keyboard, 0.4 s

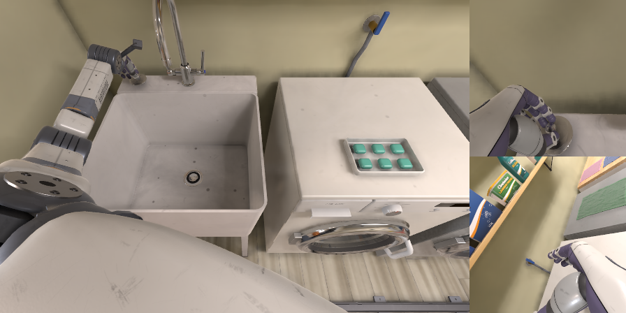R 373 127 246, -33 16 93, 93 21 29, 96, tips 15 -12 123, 21 106 124, 4 106 125, -13 107 122, -28 104 102. L -388 519 744, 15 94 31, 50 20 -84, 12, tips 15 -33 124, 21 -60 126, 4 -60 125, -13 -54 122, -28 -56 109. Base. Camera 872, 0 83 56, 100 0 0

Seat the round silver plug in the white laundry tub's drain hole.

L> d35 r8 s78 i3 e7 x12
